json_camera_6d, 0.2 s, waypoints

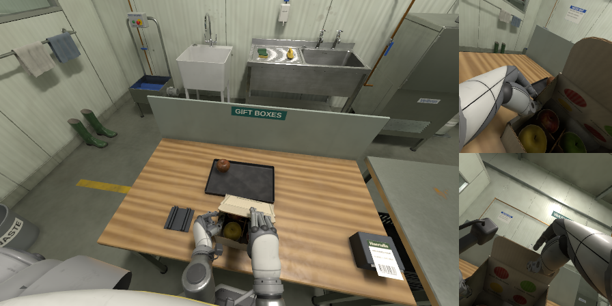R 64 189 509, -7 -30 95, 8 -95 -30, 17, tips 15 27 134, 16 74 136, 7 47 80, -11 43 71. L -36 237 657, 57 -12 81, 74 50 -45, 0, tips 17 -44 134, 17 -60 135, 7 -48 68, -11 -47 60. Camera 779, 0 -68 -73
{"right": {"position": [0.064, 0.189, 0.509], "rotation": [-0.994, -0.056, -0.094, 0.082, -0.951, -0.297], "gripper": 0.017, "thumb": [0.015, 0.027, 0.134], "index": [0.016, 0.074, 0.136], "middle": [0.007, 0.047, 0.080], "ring": [-0.011, 0.043, 0.071]}, "left": {"position": [-0.036, 0.237, 0.657], "rotation": [0.348, -0.860, -0.374, 0.741, 0.496, -0.452], "gripper": 0.000, "thumb": [0.017, -0.044, 0.134], "index": [0.017, -0.060, 0.135], "middle": [0.007, -0.048, 0.068], "ring": [-0.011, -0.047, 0.060]}}

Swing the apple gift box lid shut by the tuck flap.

{"right": {"position": [0.064, 0.189, 0.512], "rotation": [-0.994, -0.055, -0.095, 0.081, -0.952, -0.296], "gripper": 0.017, "thumb": [0.015, 0.028, 0.134], "index": [0.017, 0.074, 0.136], "middle": [0.007, 0.048, 0.079], "ring": [-0.011, 0.043, 0.070]}, "left": {"position": [-0.036, 0.239, 0.658], "rotation": [0.352, -0.858, -0.374, 0.733, 0.501, -0.460], "gripper": 0.000, "thumb": [0.019, -0.060, 0.128], "index": [0.022, -0.038, 0.124], "middle": [0.007, -0.048, 0.069], "ring": [-0.011, -0.046, 0.060]}}
